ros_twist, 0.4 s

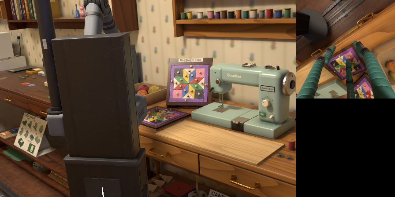R 470 137 903, 1 0 -100, 39 92 0, 70. Base. Camera -1140 -462 1376, 93 26 -28, 25 -97 -8

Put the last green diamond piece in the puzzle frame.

finished: true
